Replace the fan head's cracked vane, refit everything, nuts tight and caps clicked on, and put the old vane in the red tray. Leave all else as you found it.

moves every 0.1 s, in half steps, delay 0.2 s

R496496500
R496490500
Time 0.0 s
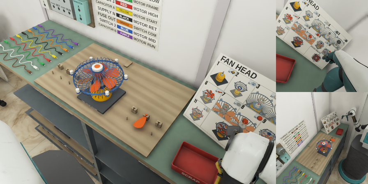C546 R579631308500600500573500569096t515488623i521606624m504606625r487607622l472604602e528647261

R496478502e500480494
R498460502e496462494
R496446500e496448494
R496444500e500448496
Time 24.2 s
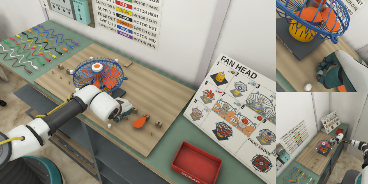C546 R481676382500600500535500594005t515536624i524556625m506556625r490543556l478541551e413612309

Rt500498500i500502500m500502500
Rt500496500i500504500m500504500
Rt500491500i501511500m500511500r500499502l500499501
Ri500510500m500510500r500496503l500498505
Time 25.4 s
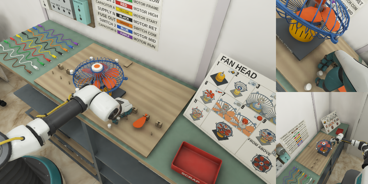C546 R481676382500600500535500594026t515526624i524567625m506567625r490540565l479539557e413612309

R502442510496512502500l500500502
R506428520492524506500
R508420528490534508500
R507416534492538506500
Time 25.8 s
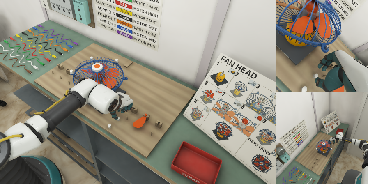C546 R482665384498600497544504590026t515526624i524567625m506567625r490540566l479539559e416608308

R505416538494538504500
R505418540494538504500
R503424540496538502500
R501430544496538500500
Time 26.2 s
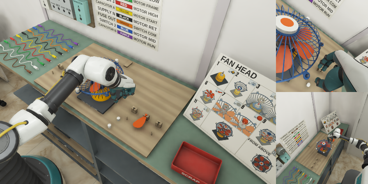C546 R484648391492599494567510573025t515526624i524567625m506567625r490540566l479539560e418610317

R497442548498538500500
R495452552498538502500
R495462554498538500500
R493470558500538500500
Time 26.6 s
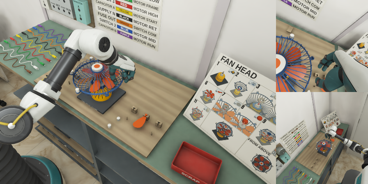C546 R484636401490599495585511551025t515526624i524567625m506567625r490540566l479539560e417616337

R489478560500538500500
R487484562500538498500
R487490562498538496500
R485496562498538496500
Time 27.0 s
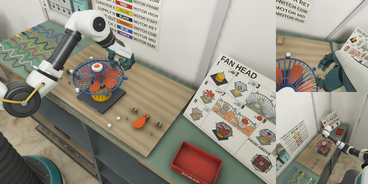C546 R483631414489599499596511524025t515526624i524567625m506567625r490540566l479539560e411616361

R483502562500538496500
R483506560498538494500
R483510556498536492500
R481516554498536490500
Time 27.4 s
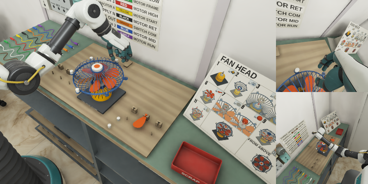C546 R480632427491600501600509496025t515526624i524567625m506567625r490540566l479539560e404613379

R481522544498536490500
R483526538498536490500
R488522524498528492500
hold
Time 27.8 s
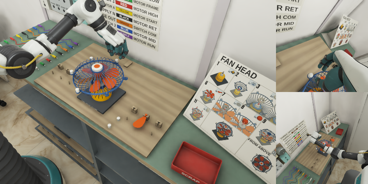C546 R478636437497600501596503472025t515526624i524567625m506567625r490540566l479539560e399609388

R496498500
hold
hold
hold
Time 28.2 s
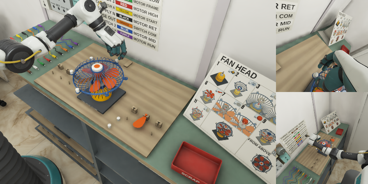C546 R477638439500600500593500464025t515526624i524567625m506567625r490540566l479539560e397606392

R496510500
R496524500t501505499i499497499m500497499r500500499l500500499
R496528500t500502500i499498500m500498500r499500500l501500500
R498522500t501506499i499497499m500497499r500500499l500500499
